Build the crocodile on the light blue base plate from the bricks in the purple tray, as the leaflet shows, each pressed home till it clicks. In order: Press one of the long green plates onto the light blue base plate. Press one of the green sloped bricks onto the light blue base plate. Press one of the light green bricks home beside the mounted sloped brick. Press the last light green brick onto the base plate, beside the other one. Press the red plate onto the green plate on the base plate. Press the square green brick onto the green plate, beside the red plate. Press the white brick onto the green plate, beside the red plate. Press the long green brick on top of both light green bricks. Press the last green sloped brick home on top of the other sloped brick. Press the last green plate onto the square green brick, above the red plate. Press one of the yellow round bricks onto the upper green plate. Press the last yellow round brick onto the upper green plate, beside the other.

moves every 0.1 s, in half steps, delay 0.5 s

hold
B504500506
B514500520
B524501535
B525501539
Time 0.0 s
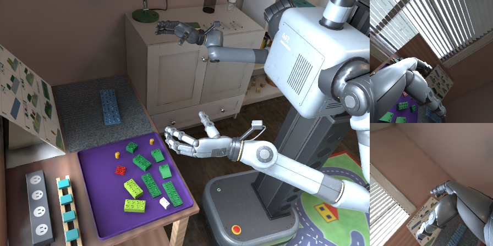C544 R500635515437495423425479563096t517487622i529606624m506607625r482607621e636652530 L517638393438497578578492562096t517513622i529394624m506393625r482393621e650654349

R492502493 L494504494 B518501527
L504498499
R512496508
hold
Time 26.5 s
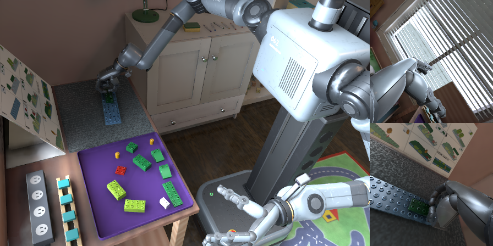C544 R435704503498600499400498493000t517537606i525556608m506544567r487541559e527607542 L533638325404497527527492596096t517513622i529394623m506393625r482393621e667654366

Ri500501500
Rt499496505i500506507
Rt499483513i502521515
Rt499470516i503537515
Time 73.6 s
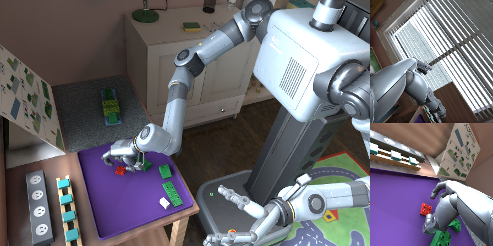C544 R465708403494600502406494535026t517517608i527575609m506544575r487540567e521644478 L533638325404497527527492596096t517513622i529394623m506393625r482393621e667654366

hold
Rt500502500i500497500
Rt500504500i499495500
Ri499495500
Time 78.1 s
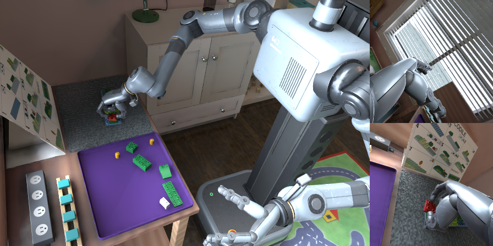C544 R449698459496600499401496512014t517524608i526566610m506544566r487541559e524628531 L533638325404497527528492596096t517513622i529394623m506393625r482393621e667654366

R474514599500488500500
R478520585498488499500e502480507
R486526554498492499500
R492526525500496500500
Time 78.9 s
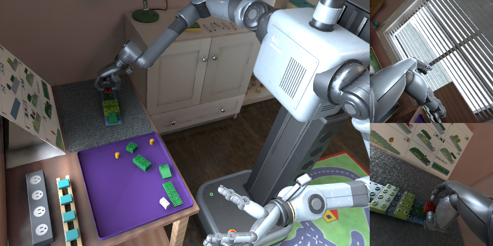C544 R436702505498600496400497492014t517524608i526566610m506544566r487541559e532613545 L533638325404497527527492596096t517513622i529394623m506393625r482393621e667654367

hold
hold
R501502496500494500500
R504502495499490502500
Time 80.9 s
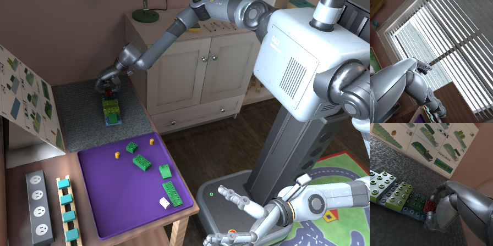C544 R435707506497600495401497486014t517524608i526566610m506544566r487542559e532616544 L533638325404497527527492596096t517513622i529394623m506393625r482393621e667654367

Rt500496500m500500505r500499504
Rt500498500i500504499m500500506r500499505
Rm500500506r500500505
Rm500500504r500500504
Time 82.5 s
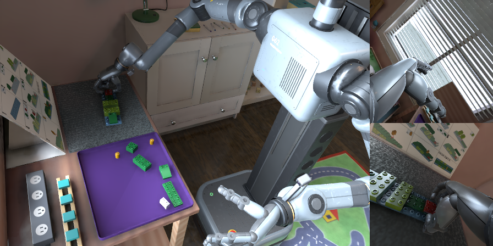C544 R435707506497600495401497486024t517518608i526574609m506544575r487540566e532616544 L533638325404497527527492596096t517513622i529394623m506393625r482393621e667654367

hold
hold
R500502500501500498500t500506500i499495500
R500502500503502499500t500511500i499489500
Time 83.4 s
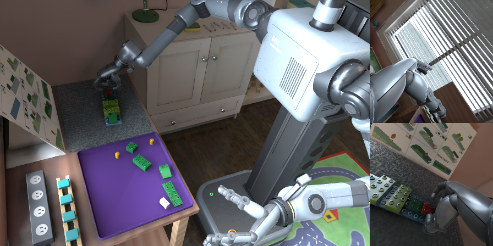C544 R435704506498600496401497486023t517519608i526573609m506544575r487540566e532613545 L533638325404497527527492596096t517513622i529394623m506393625r482393621e667654367

R500500500503502499500t501501497i500492496m500500498r500500498
R500500500503502499500t500501500i500500501m500500501r500500501
R501502498503502499500t500502501i500502502m500500501r500500501
R500504500501502498500t499502501i500504502m500500501
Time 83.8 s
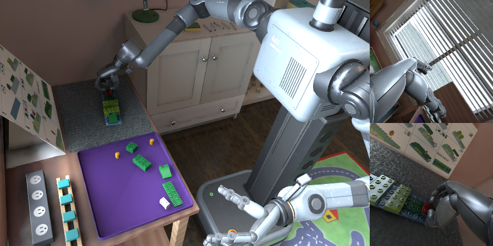C544 R435704506499600498401499489005t517531608i525560609m506544575r487540566e532613544 L533638325404497527527492596096t517513622i529394623m506393625r482393621e667654367

R500504500i500502500
R500508500
R502514501t500501500
R504516501
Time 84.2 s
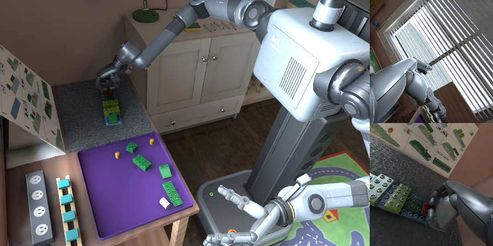C544 R435704506500600500400500490001t518531606i525555607m506544574r487540565e531614544 L533638325404497527527492596096t517513622i529394623m506393625r482393621e667654367

R504520501
R501522503
R503524503i500501502
R503526503t500499502
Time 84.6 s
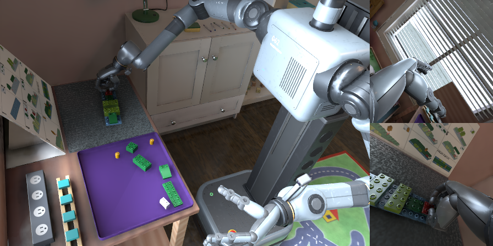C544 R435706506501600500400501491002t517533607i525559608m506544575r487540567e531615543 L533638325404497527527492596096t517513622i529394623m506393625r482393621e667654367

R505530504t501501501i500499501m500500499r500500499
Rt501504500i500497500m500500497r500500497
Rt501505499i500497499
Rm500500497r500500497
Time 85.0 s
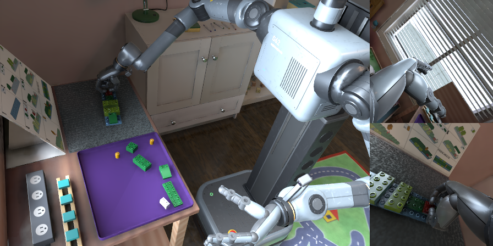C544 R435707506500600500400500491000t517534606i525558607m506544575r487540567e531616543 L534638325404497527527492596096t517513622i529394623m506393625r482393621e667654367

Rm500500497r500500497
R503524503t500502501i500499501m500500497r500500497
R502506501501500498500
R502484501m500500497r500500497
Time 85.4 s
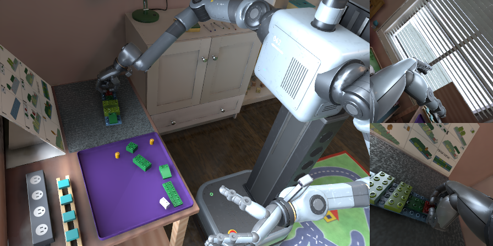C544 R435707506499600499400499491000t517535605i525557606m506544573r487540565e531617543 L534638325404497527527492596096t517513622i529394623m506393625r482393621e667654367

R499470502m500500497
R498466499t500496502i501504503m500500506r500500506
R501478498r500499506
Rr500500506
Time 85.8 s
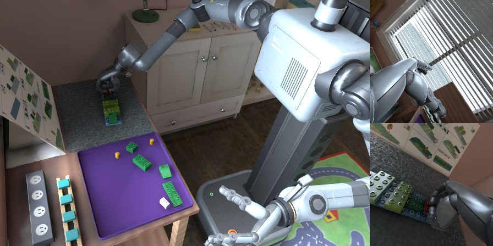C544 R435707506499600499400499491000t518536604i525556605m506544570r487540562e531617543 L534638325404497527527492596096t517513622i529394623m506393625r482393621e667654367

hold
hold
hold
hold
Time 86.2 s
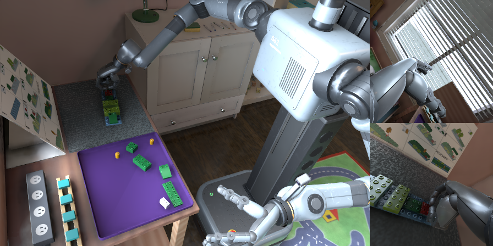C544 R436702506500600500400500491000t518536606i525557608m506543571r487540563e532612545 L533638325404497527527492596096t517513622i529394623m506393625r482393621e667654366

Rt499498502i500503503
Rt499489510i501514512
Rt499475516i502531516
Rt500464513i503536511
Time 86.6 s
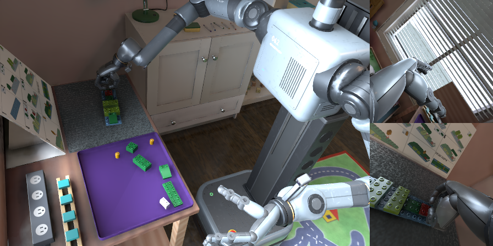C544 R435702506500600500400500491001t518534607i525559609m506544575r487540566e532612545 L533638325404497527527492596096t517513622i529394623m506393625r482393621e667654367

Rt501468506i503529503
Rt501478499
Rt501489498i501507498
Rt500494498
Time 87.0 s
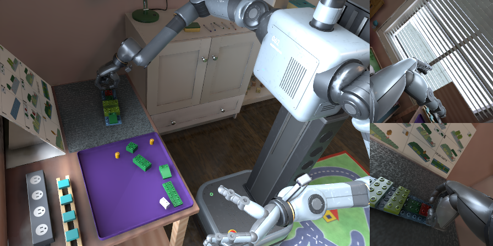C544 R435702506500600500400500491007t517531611i525564614m506544575r487540566e532612545 L533638325404497527527492596096t517513622i529394623m506393625r482393621e667654367

Rt500497499
R501494496498502499500t499509501i499492501
R506484489494508498500t500516502i499486502
R512474477490516497500t500517501i499485501
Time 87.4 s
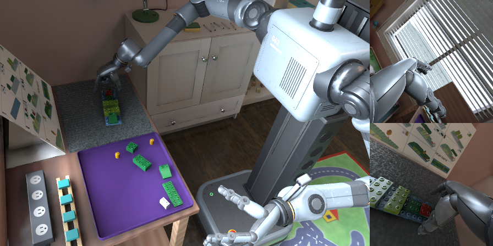C544 R435702506500600500400500491064t517493624i529602625m506544575r487540566e532612545 L533638325404497527527492596096t517513622i529394623m506393625r482393621e667654367

R524470453488522498500t500513500i499488500
R531470432486524498500t500512500i499490500
R537476420486524498500i499489500
R541480414485522499500t500508500i499490500
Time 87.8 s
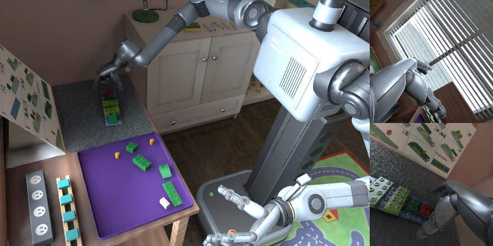C544 R436701505501600498400500493063t517492623i528600625m506544575r487540566e532611545 L533638325404497527527492596096t517513622i529394623m506393625r482393621e667654367

R541486413485522499500t500503500i500495500
R542488411485524499500i500497500e492526487
R542492411485524499500t500501500e489532482
R542494411485524501500t500503500e490542478
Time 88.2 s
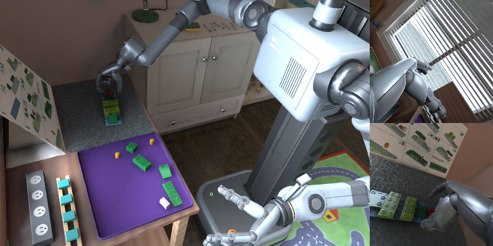C544 R440695496501599490400502507040t517508623i527585625m506544575r487540566e533611546 L533638325404497527527492596096t517513622i529394623m506393625r482393621e667654367

R542498411485524501500i500495499e490550472
R542502411485524501500t500501500i500499500e488554465
R542504411486522504500t500501500e488558458
R545508409486522504500e491564451
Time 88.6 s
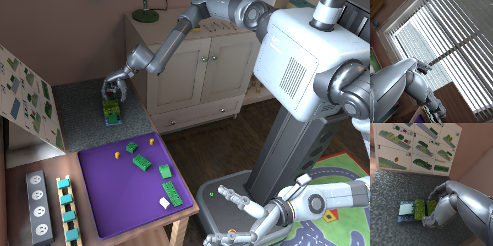C544 R450692476499598479403504524029t517515624i526577625m506544575r487540566e533615545 L533638325404497527527492596096t517513622i529394623m506393625r482393621e667654367

R544512411486524504500i500501500e493564443
R541518414485524506500e496562436
R538526424485524506500e502558437
R529530442488520504500
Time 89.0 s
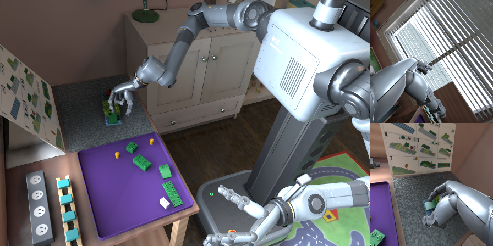C544 R459691457493595469409507541025t517517624i526573625m506544575r487540566e531626538 L533638325404497527527492596096t517513622i529394623m506393625r482393621e667654367

R514532469492512504500
R506528489497506503500
R503516499
R500508500
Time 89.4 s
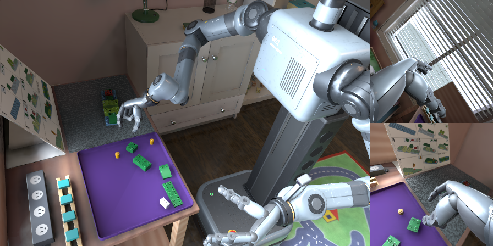C544 R469693437483590461418509556026t517517624i526575625m506544575r487540566e529640526 L533638325404497527527492596096t517513622i529394623m506393625r482393621e667654367

hold
R500500500
hold
hold
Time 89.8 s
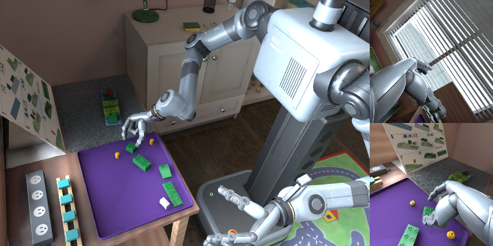C544 R473700428476587457424511564026t517517624i526575625m506544575r487540566e531647518 L533638325404497527527492596096t517513622i529394623m506393625r482393621e667654367

R501508503500502500500
R501518504
R501524503
R502524501
R500518500
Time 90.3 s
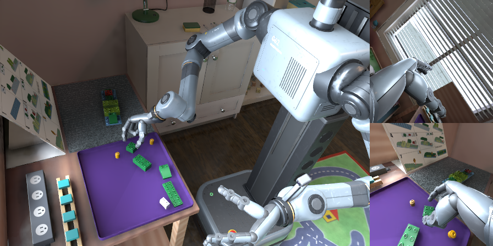C544 R473701428476587457424511564026t517517624i526575625m506544575r487540566e531648518 L533638325404497527527492596096t517513622i529394623m506393625r482393621e667654367

R500512500
R500506500
hold
hold
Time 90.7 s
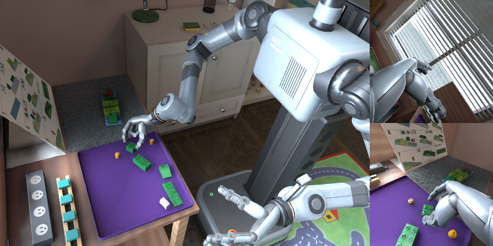C544 R473704429476587457424511565026t517517624i526575625m506544575r487540566e532649518 L533638325404497527527492596096t517513622i529394623m506393625r482393621e667654367

Rt500503500i500497500
Rt500508500i499491500
Rt500512500i499488500
Rt500503500i500497500
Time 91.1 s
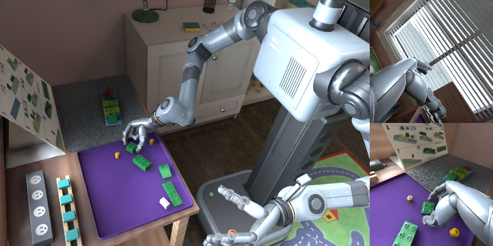C544 R473707429476587457424511565026t517517624i526575625m506544575r487540566e533650517 L533638325404497527527492596096t517513622i529394623m506393625r482393621e667654367

Rt501511497i499489496m500500498r500500499
Rt502523493i498478491m500500497r500500497
Rt503530489i498472488
Rm500500497r500500497
Rt506530490i498472488m500500497r500500497
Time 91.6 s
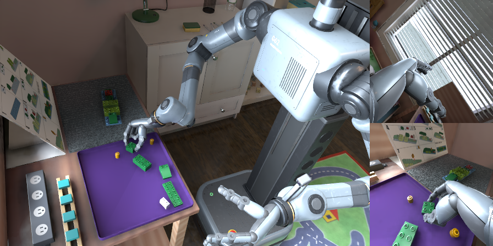C544 R473707429476587457424511565016t517524624i525568626m506544575r487540566e533650517 L533638325404497527527492596096t517513622i529394623m506393625r482393621e667654367

Rt507529490m500500497r500500497
Ri498471488m500500497r500500497
R500498500
R500484500t508529490m500500497r500501497e493492502
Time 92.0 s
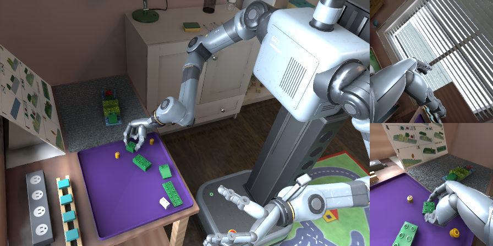C544 R473707429476587457424511565013t514526623i525566624m506544572r487540564e533650517 L533638325404497527527492596096t517513622i529394623m506393625r482393621e667654367

R499466504e490484511
R487454525500492500500t509529490m500500497
R474450553501482498500r500501499
R465460575499474497500
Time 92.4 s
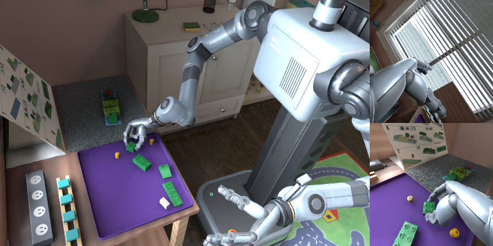C544 R473707429476587457424511565012t513526623i525566624m506544568r487540560e533650517 L533638325404497527527492596096t517513622i529394623m506393625r482393621e667654367

R456470589498470499500e512422586
R454480594498470499500m500501499r500501499e516416581
R454486596499470497500e518418567
R454492596501470498500e515420551
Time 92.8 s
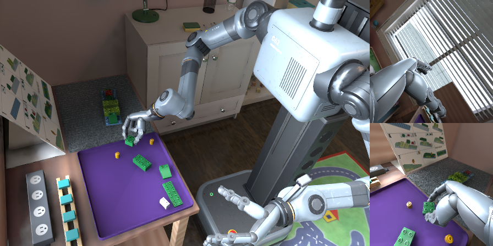C544 R471699433478587457422511561013t515526623i525566624m506544565r487541558e531646521 L533638325404497527527492596096t517513622i529394623m506393625r482393621e667654367

R452492596500470500500
R454496596498472499500
R452498596499472497500
R454502588499472497500
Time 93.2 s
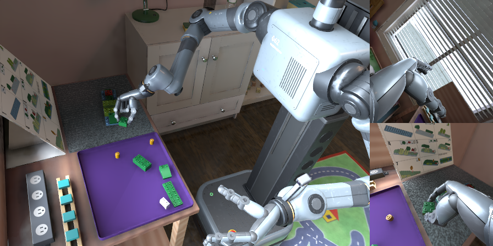C544 R461693452489587452410512543013t515526623i525566624m506545564r486542557e533630539 L533638325404497527528492596096t517513622i529394623m506393625r482393621e667654367

R459504581500474500500e479448493
R464508570500478500500e471452484
R470510560500482500500e474474483
R473512550502482501500e482502486
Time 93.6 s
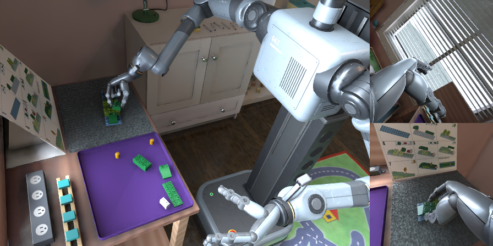C544 R451692473501587451403513522013t515526623i525566624m506545563r486543556e536614548 L533638325404497527527492596096t517513622i529394623m506393625r482393621e667654367

R481518538501482498500e487522487
R492524518501486498500t508530489e492534491
R499528504500492500500e492528491
R500516500500496500500e496514494
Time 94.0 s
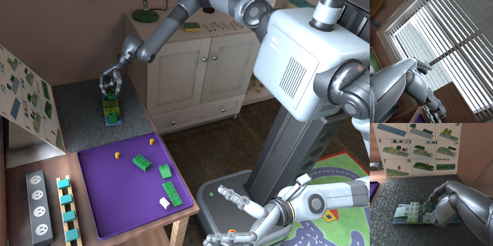C544 R442693489510587451401514504013t515526623i525566624m506545563r486543556e532603547 L533638325404497527527492596096t517513622i529394623m506393625r482393621e667654367

R499504497
hold
hold
hold
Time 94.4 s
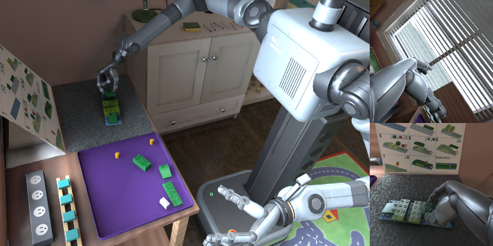C544 R439698496516587453401514492013t516526623i525566624m506545563r486543556e529607543 L533638325404497527527492596096t517513622i529394623m506393625r482393621e667654366

R501512498502504501500
R504520495
R502518492
R501512496499502502500
R501510498
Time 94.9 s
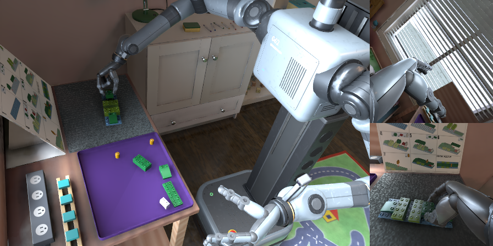C544 R439699496516587453401514492013t516526623i525566625m506545563r486543556e529608543 L533638325404497527527492596096t517513622i529394623m506393625r482393621e667654366

R502510501
hold
hold
hold
